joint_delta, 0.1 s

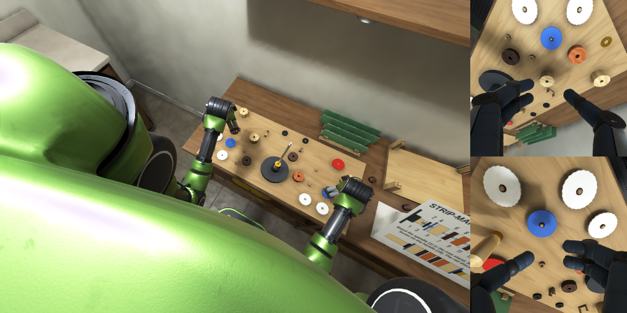R joints 8 -9 109 -13 -62 -144, 481 -275 98, 10 14 -98, -79 61 1, 36, tips 0 -27 130, 12 26 131, -12 26 131. L joints 10 -5 122 -7 -74 -144, 505 270 205, 20 -24 -95, 77 64 0, 42, tips 0 30 146, 12 -29 146, -12 -29 146. Torso joints 739. Base. Camera 84 29 912, 35 20 -91, 50 -87 0

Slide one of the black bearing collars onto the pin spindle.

R514505459480530514499t500500500i500500500m500500500 L501499500500501500500t500500500i500500500m500500500 B500500500
